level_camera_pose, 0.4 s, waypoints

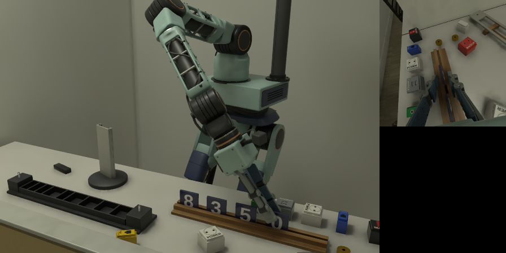R 189 451 738, 52 82 -24, -43 0 -90, 28. Base. Camera 515, 0 32 95, 100 0 0
R547613435552582476457500410028 B500500500

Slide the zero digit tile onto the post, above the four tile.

R547613434552582476457500410000
